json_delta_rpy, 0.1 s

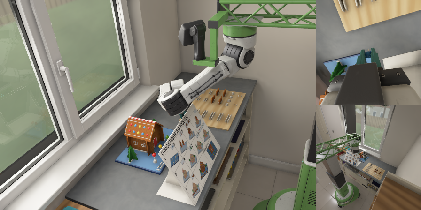R 642 -40 107, -1 -19 -98, -100 7 0, 18. Base. Camera 37 1234 1052, 45 -73 -52, -88 -46 -11

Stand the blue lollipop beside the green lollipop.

{"arm": {"position": {"x": 7.9, "y": 19.3, "z": 0.3}, "rotation": {"roll": -0.1, "pitch": -0.2, "yaw": 4.4}, "grip": 0.00}}
